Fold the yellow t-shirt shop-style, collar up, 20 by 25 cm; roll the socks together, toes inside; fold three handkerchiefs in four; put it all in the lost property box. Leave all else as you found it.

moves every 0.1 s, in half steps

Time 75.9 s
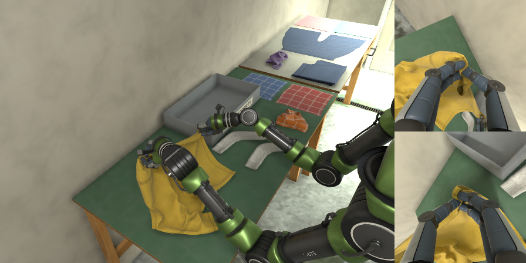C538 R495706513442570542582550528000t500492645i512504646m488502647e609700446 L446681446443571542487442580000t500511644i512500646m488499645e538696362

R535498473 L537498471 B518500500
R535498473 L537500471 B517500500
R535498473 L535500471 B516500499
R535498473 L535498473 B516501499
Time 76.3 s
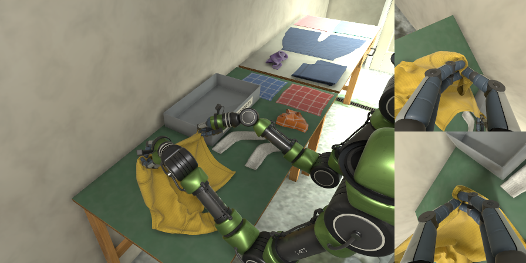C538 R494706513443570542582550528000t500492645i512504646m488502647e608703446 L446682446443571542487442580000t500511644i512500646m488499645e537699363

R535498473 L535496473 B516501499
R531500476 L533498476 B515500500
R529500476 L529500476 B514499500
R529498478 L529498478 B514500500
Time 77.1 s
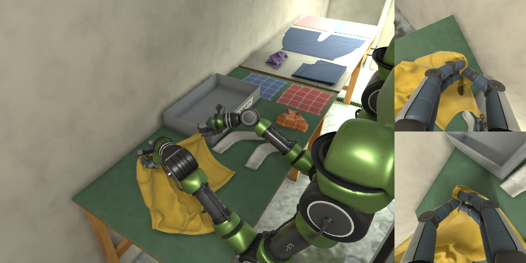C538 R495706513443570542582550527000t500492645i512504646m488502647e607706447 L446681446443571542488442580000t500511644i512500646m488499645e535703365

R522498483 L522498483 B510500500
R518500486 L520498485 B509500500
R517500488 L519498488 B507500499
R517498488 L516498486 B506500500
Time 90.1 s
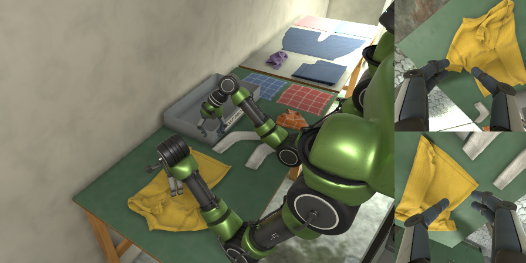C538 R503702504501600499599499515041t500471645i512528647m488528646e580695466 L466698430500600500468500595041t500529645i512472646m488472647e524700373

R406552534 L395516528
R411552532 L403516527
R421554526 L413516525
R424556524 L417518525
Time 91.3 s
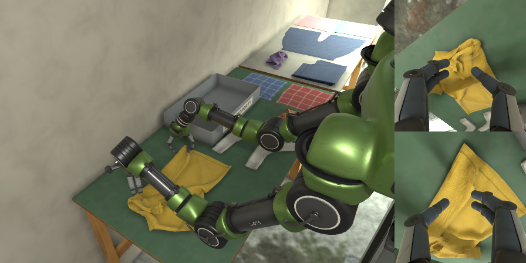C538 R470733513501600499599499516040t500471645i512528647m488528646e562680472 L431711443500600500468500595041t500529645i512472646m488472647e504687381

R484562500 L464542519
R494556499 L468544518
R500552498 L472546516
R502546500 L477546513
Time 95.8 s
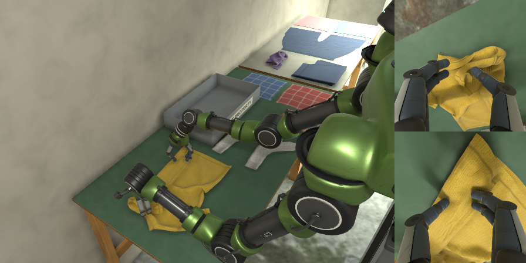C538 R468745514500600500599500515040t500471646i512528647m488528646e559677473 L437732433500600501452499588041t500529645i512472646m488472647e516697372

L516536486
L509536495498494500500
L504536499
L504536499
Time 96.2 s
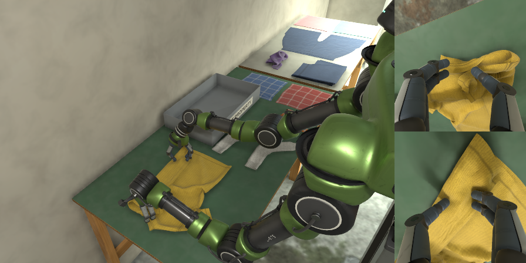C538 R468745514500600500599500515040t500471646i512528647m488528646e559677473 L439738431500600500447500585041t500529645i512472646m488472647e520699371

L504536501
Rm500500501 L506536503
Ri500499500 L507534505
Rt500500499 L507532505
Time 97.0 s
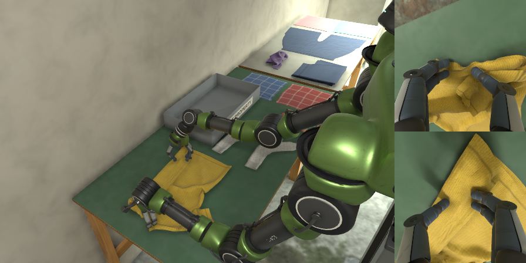C538 R468745514500600500599500515039t500471645i512528646m488528647e559677473 L439746431500600500447500585040t500529645i512472646m488472646e521699370

Rt500500501m500501500 L485504480
L487504479
Ri500501501 L487504479
Ri500501500 L487504479
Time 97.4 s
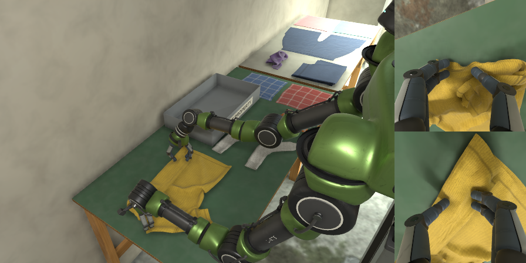C538 R468745514500600500599500515040t500471646i512528647m488528647e559677473 L436746428500600500447500585040t500529645i512472646m488473646e520699369

L487504479i500499501
L487504477m500498501
L485504478
L485504478
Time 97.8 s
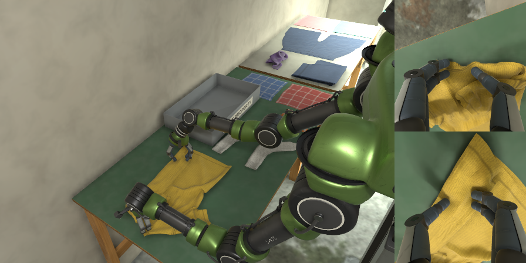C538 R468745514500600500599500515040t500471646i512528646m488528647e559677473 L434746425499600500447500585040t500529645i512472647m488473646e519699369

L485504480
L487504479t500500501m500498501
Ri500500501 L487504479
L487504479i500499500m500497501
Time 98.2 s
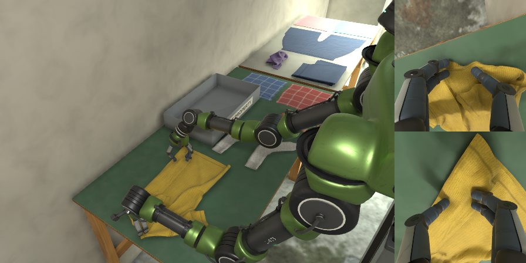C538 R468745514500600500599500515040t500471646i512528646m488528646e559677473 L431746423500600500447500585040t500529646i512472647m488473647e517699368

L490504483
Rm500501500
hold
Ri500501500 Lt500499500
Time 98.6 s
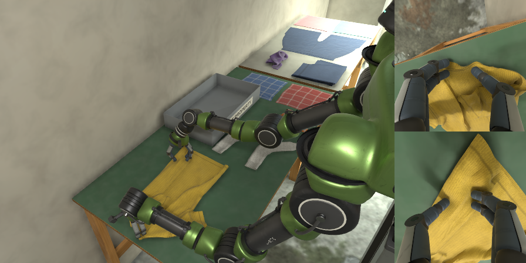C538 R468745514500600500599500515040t500471645i512528646m488528646e559677473 L430746421500600500447500585040t500529646i512472647m488473647e517698367

Rt500500499 Lm500497501
Lt500499499
R504492498 L501494496
R506472499m500502501 L503476496500502500500
R508452499i500501501 L505456495500504500500m500496501
R512438498t500500501m500501501 L510442497500506500500m500498500
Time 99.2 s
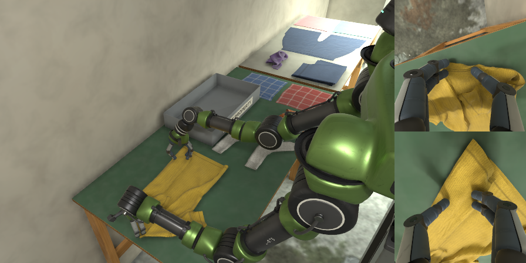C538 R468741514500600500599500516041t500471645i512529647m488529647e560678473 L430742421500600500448500586041t500529645i512472647m488470648e517699367

R516434496i500499500m500499500 L514436498500506500500i500501500m500501499
R520436495 L516438500500506500500m500502499
R522438495 L518438500500508500500
R525440493 L522440501500508500500m500501500
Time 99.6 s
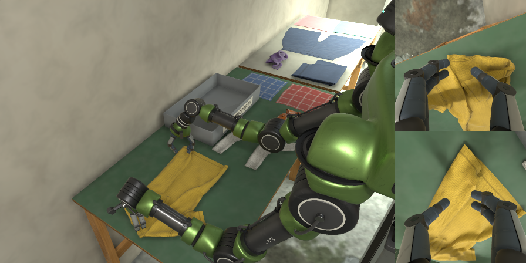C538 R471731513500600500599500515040t500471646i512528647m488528647e563681472 L433732420499600500452500588040t500529645i512472647m488471647e516698367

R533442490 L530438500500510500500
R541442487 L541438503500510498500
R550442481 L551438503500510498500
R557444476 L561438504500510498500
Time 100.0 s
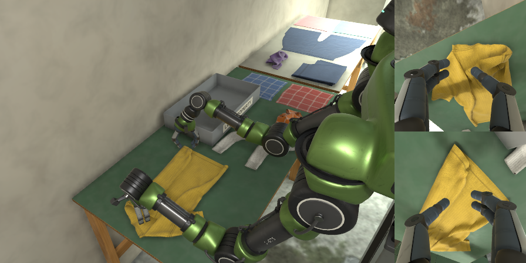C538 R477722511500600500599500515040t500471646i512528647m488528647e567685470 L439723421500600500457500590040t500529645i512472647m488472647e518699368

R567444473 L569438505500510500500
R575446470 L579438506500510500500
R584446465 L588438507500510500500
R590448462 L596436508500510500500
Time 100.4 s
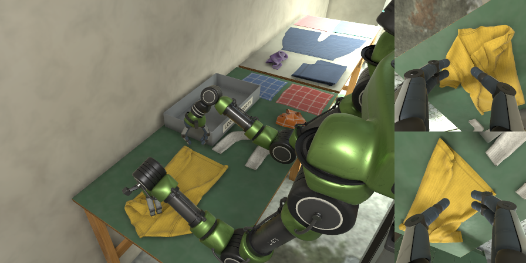C538 R489713506500600500599500516040t500471646i512528647m488528647e573691467 L451713422499600500462499592040t500529645i512472647m488472647e522701367

R596448459 L602436509500510498500
R602448459 L606436510500512498500
R584458465 L590450509
R555474477 L557468505
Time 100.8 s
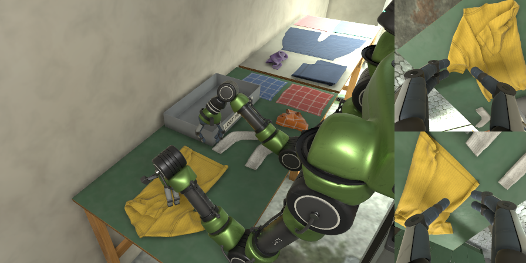C538 R504705499499600500599501515040t500471646i512528647m488528647e581697463 L467703423500600500467500594040t500529645i512472647m488472647e527702368

hold
hold
hold
hold
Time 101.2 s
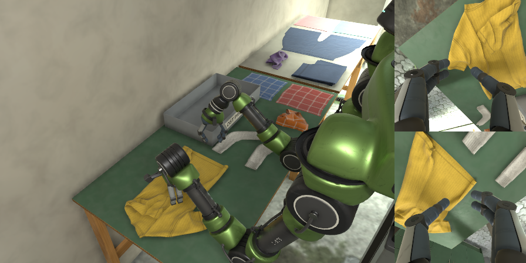C538 R505705499500600500599500515040t500471646i512528647m488528647e583697462 L469702424500600500467500595040t500529645i512472647m488472647e528702368

hold
R504504499 L506504499i500501500m500501500
R514528496500508500500t500499500i500501500m500501500 L526530499500496500500t500498500i500503500m500503500
R525556493500516500500 L546562500500492500500t500488497i500510498m500510498
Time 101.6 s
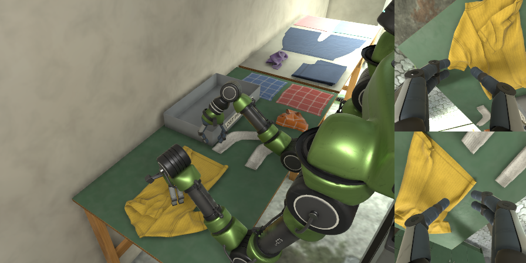C538 R506706499500600500599500515040t500471646i512528647m488528647e583698462 L469703424500600500467500594039t500528645i512473647m488472647e528703368

R535576489500524500500 L565584502500488500500t500497499i500503499m500503499
R539582487500526502500 L569590501500488502500t500488496i500510497m500510497
R537580487500526500500 L567588501500486502500t500503502i500498501m500498501
R531578490502526500500 L561584500500486502500i500497501
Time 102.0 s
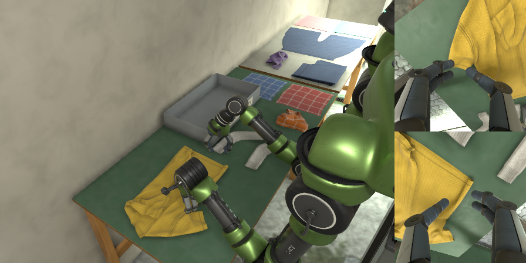C538 R512720497500600499600500499042t500470646i512529647m488529647e593703455 L481719424500600500460500592024t500520644i512480645m488479645e542707360

R527572490502526500500 L551580501500486500500
R523568493502526500500 L544574500500486500500t500503501
R519562493500526500500 L534566500500488500500
R513558494500524500500 L526560501500488500500
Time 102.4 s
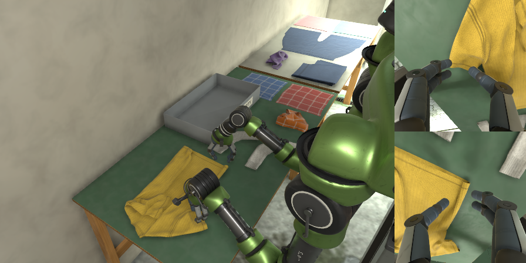C538 R515731496500600500599500485042t500470646i512529647m488529647e600706450 L488731424500600500453500588032t500525645i512476646m488476647e551708352

R509552495500518502500 L518554500
R506548497 L512550500500494500500
R504544498 L508546499
R504540498500500500500 L506542499
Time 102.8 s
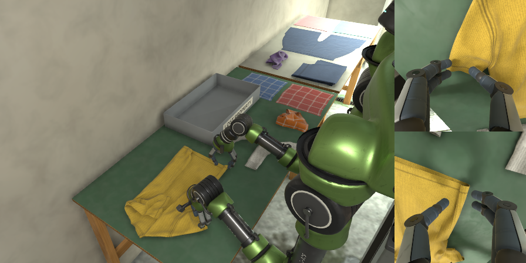C538 R516739495500600500598500479042t500470646i512529647m488529647e604707448 L489739424500600500450500587032t500525645i512476646m488476647e554709349

R504536498 L506538499
R504534498 L504534499
R504530498 L504530499
R502526500 L502524500
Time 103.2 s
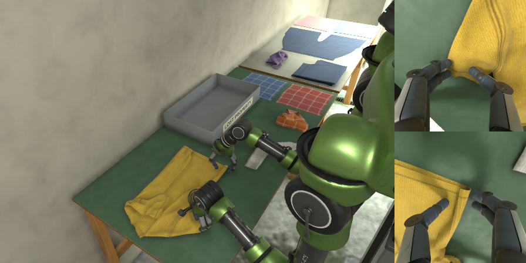C538 R516744495500600500598500479042t500470646i512529647m488529647e605707447 L490744424500600500450500587032t500525645i512476646m488476647e556709347

L502516500
R500508500
L502504498
hold
Rt500499500 Lt500501500
hold
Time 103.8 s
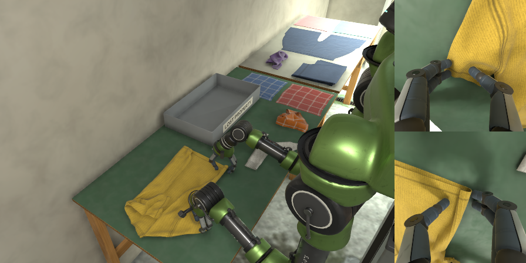C538 R516746495499600500598501479041t500471645i512529647m488529647e605707447 L490746424500600500450500587032t500525645i512476646m488476646e556709347

Rt500504501i500494500m500494500 Lt500495500i500504500m500504500
Rt500504501 Lt500496500
Rt500505500 Lt500496500i500504500
Rt500506500i500494500m500494500 Lt500496500i500504500m500504500
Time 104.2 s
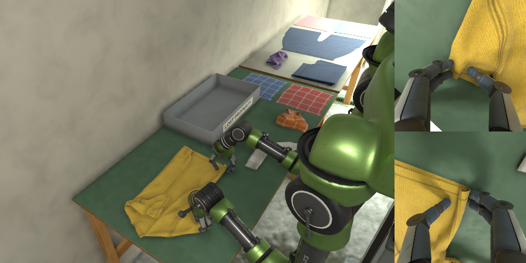C538 R516746495499600500598501479032t500474646i512523647m488524647e605707447 L490746424500600500450500587025t500521645i512480646m488479646e556709347

Rt500506500i500494500m500494500 Lt500496500i500504500m500504500
Rt500505500i500494500m500494500 Lt500496500i500504500
Rt500506500i500494500m500494500 Lt500496500i500504500m500504500
Rt500506500i500494500m500494500 Lt500496500i500504500
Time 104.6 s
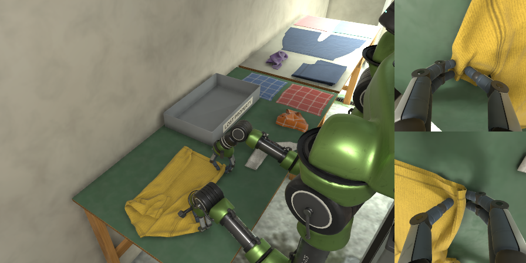C538 R516746495499600500598501479020t500480646i512517647m488517647e605707447 L490746424500600500450500587016t500517645i512484646m488484646e556709347

Ri500494500m500494500 Lt500496501i500504501m500503501
Rt500505500i500494500m500494500 Lt500496501i500504501m500503501
Rt500505500i500494500m500494500 Lt500496500i500505500m500503501
Rt500505500i500494500m500494500 Lt500494500i500506500m500505500
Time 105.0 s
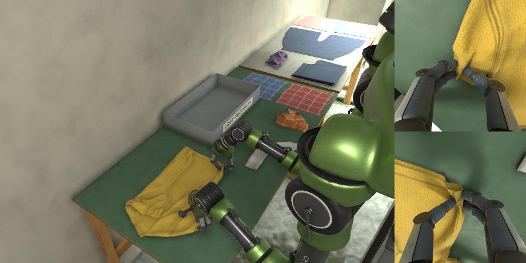C538 R516746495499600500598501479008t500485646i512510647m488510647e605707447 L490746424500600500450500587008t500513646i512488647m488487647e556709347

Rt500505500i500494500m500494500 Lt500494500i500506500m500505500
Rt500505500i500494499m500493499 Li500506500m500505500
Rt500505500i500494499m500493499 Li500507499m500505500
Rt500501499i500496499m500496499 Lt500499499i500505499m500505500
Rt500512494i500490495m500490495 Li500502499m500506500
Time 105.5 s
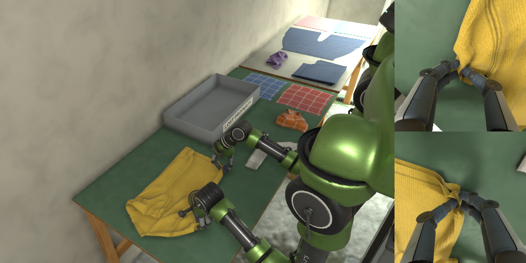C538 R516746495499600500598501479001t500488646i512506647m488505648e605707447 L490746424500600500450500587002t500510647i512491648m488492647e556709347

Rt500523487i500481490m500482490 Lm500506500
Rt500531482i500475486m500476486 Lm500506499
Lt500494498i500506498m500505498
Ri500477487 Lt500482491i500515493m500513493
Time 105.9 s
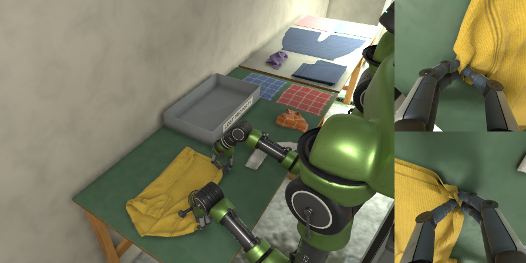C538 R516746495499600500598501479000t500489645i512503646m488504647e605707447 L490746424500600500450500587001t500511646i512491647m488495647e556709347

Lt500473484i500523488m500520488
Lt500470481i500525486m500523487
Li500523487
hold
Lt500473483
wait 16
L501502496
R504502499 L500500484500502500500
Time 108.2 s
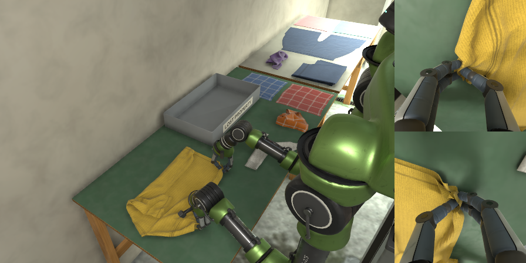C538 R516746495499600500598501479000t500489645i512503646m488504647e605707447 L490746424500600500450500587000t500508644i512494646m488496646e556709347

R506502499 L496498472
R506500499 L493496463500504500500
R506498497 L491490461
R506496497 L489486463500504500500
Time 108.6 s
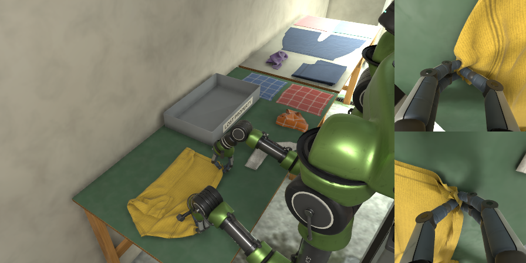C538 R516746495499600500598501479000t500489645i512503646m488504647e606707446 L489746420500600500451500587000t500508644i512494646m488496646e558709345

R506494499 L490480467500504500500
R504492499 L490478471
R502490502 L491474475500504500500
R502490500 L491472479
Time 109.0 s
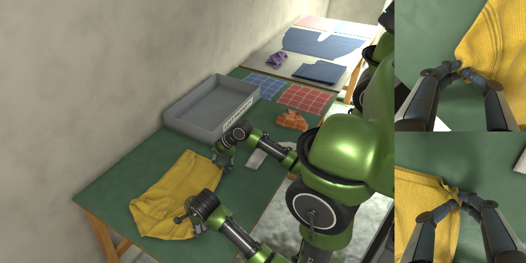C538 R517745495500600500598500479000t500489645i512503646m488504647e606707446 L487742415500600500453500588000t500508644i512495646m488496646e559709345

R500488500 L490468483500504500500
R500488502500500498500 L487458490500504500500
R496484502498500496500 L481446496500506500500
R493482507 L471432508498506500500
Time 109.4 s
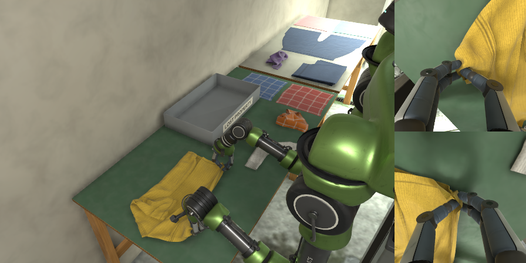C538 R517743495501600499598499479000t500491644i512503646m488502646e605707447 L485736413500600500455500589000t500508644i512495646m488496646e557709347

R489480509497500494500 L462422517498506500500
R487480512497500494500 L455422524500506500500
R483480512497500494500 L449428529500506500500
R482482514495500495500 L444440532500506500500
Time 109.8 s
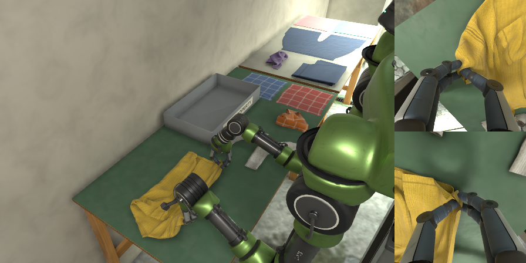C538 R514740497504600498598496479000t500491644i512503646m488502646e600706450 L478724417500600500459500591000t500508644i512495646m488496646e547708354

R478482517495500495500 L440450536498504498500
R476482519495500493500 L435460543498504498500
R473484522495500491500 L430466547498504496500
R471486522495500491500 L426474550498504496500
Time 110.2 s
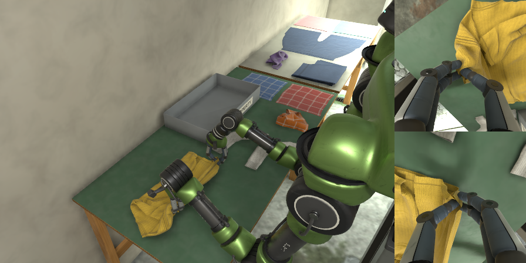C538 R511738499507600495598493480000t500491644i512503646m488502646e594703454 L469718422501600499461501592000t500508644i512495646m488496646e534705364

R469490522493500491500 L424480550498504496500
R471494522493500493500 L426494550498504496500
R473498522493500493500 L428506550498504496500
R475502521495500493500 L432520549498504496500
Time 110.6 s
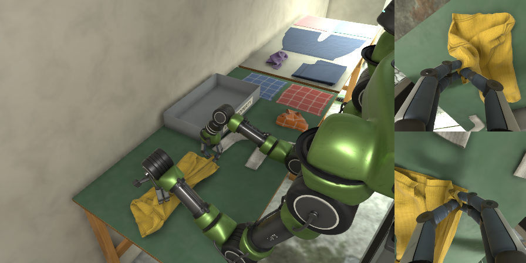C538 R505737503512599491597486480000t500491644i512503646m488502646e586700459 L456716432504600497463504593000t500508644i512495646m488496646e522699372

R474506519495500493500 L434532549498504496500
R476508517495500491500 L437540544498504496500
R478510515495500491500 L443544540498504498500
R482508514495500493500 L452544534498502498500
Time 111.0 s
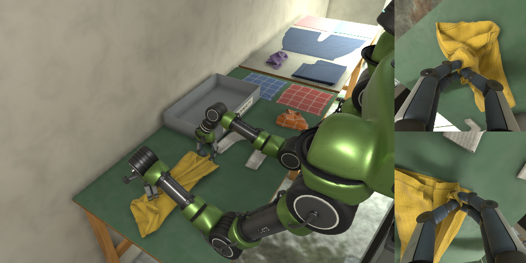C538 R502737506516598488596482481000t500491644i512503646m488502646e580696463 L446720439507600495465507594000t500508644i512495646m488496646e513694378

R483508512495500495500 L459544529
R487508510495500495500 L467544524500502498500
R487508510495500495500 L471544522
R489510507495500495500 L472544520500502498500
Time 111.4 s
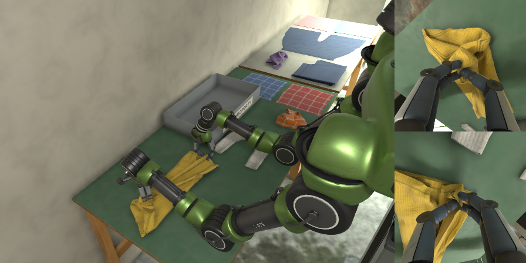C538 R499739508521597485595477481000t500491644i512503646m488502646e576692466 L439728444509599494467509594000t500508644i512495646m488496646e509690381

R489510507497500494500 L476548519
R493512505497500494500 L480548515498502498500
R495512505497500494500 L487548510
L493532505
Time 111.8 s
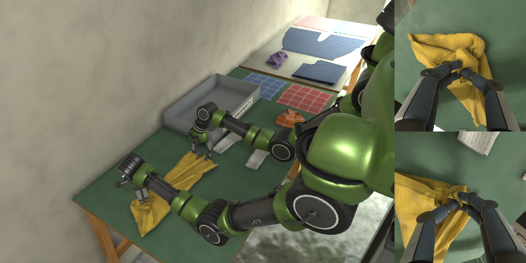C538 R497741510524596483595473482000t500491644i512503646m488502646e573690468 L435736447510599493468510594000t500508644i512495646m488496646e506687384

R500504502 L498518502
hold
hold
hold
hold
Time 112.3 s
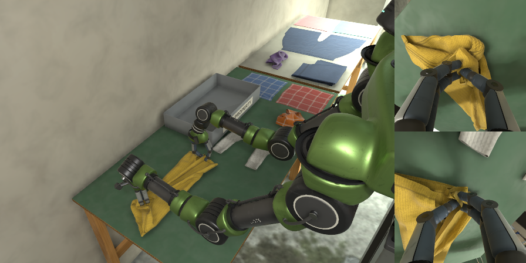C538 R497742510525595482594472482000t500491644i512503646m488502646e572689469 L435739447510599493468510594000t500508644i512495646m488496646e505686384

hold
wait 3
R507494495502500502500 L513476490502500502500
R513488492503500506500 L526454481502498504500
R519484488505500509500 L539438471505498505500
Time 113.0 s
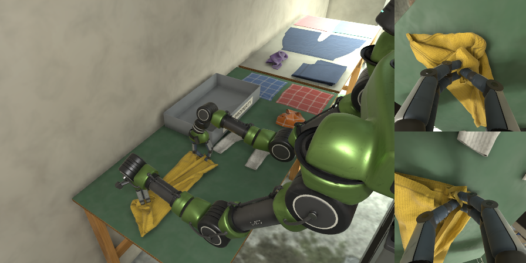C538 R497741510524596483595473482000t500491644i512503646m488502646e573690468 L436736447509599494468509594000t500508644i512495646m488496646e507688383

R522484485507500509500 L546434466505498507500
R524486483507500509500 L551442461505498507500
R524490483507500509500 L555452459503498508500
R526492483507500511500 L559464456503498506500
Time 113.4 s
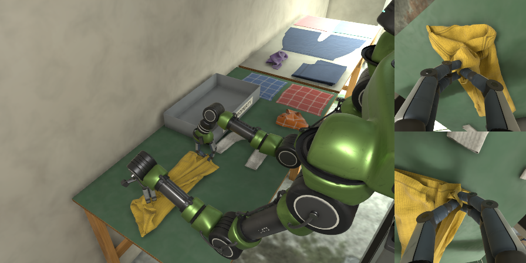C538 R501739507518598487596480481000t500491644i512503646m488502646e579695464 L444726440504600497466504594000t500508644i512495646m488496646e514694378

R528494480507498511500 L564470451502496504500
R532496480507496509500 L572476446502496504500
R533496478505496509500 L577478442502496504500
R533496478505496509500 L579484439502496504500
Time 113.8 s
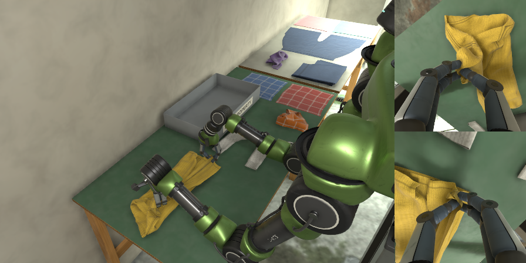C538 R505738504512599491597487482000t500491644i512503646m488502646e586699460 L455722432502600499464502593000t500508644i512495646m488496646e524700371

R533498478506496511500 L579490439502496504500
R533500478507496509500 L579502439502496504500
R533504478505496507500 L581516441500496502500
R533506478505496507500 L581532441500496500500
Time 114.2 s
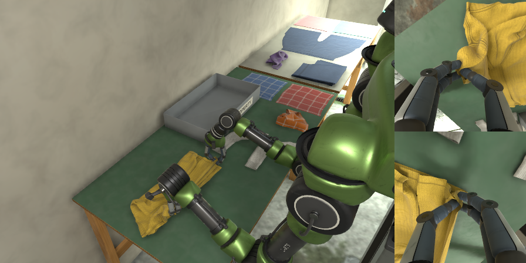C538 R510739500507600495598492483000t500491644i512503646m488502646e593703455 L468723422500600500462500593000t500508644i512495646m488496646e536706362

R533508478505496507500 L579544441500496500500
R531510478505496507500 L572552446500496500500
R530510480505496505500 L566552451500496500500
R526512483 L555546459
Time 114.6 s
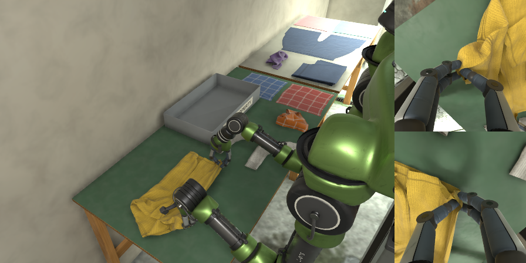C538 R515740497503600497599497485000t500491644i512503646m488502646e600706450 L479731414499600501460499592000t500508644i512495646m488496646e550708352

R524510485502496504500 L548540466
R520510485 L542536468
R521510487 L539534471
R519508488502498502500 L537532473
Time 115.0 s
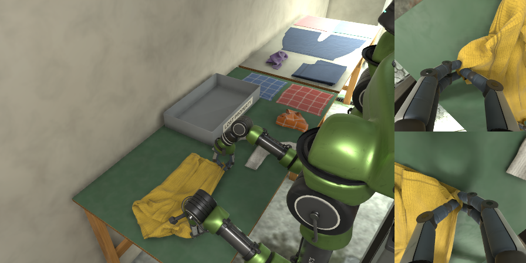C538 R518742494502600498599498487000t500491644i512503646m488502646e605707447 L486737409500600501460499592000t500508644i512495646m488496646e559709346

R517508490502498502500 L533530476
R517508490502498502500 L527528478
R513508492502498502500 L524526481
R511508494502498502500 L518522486
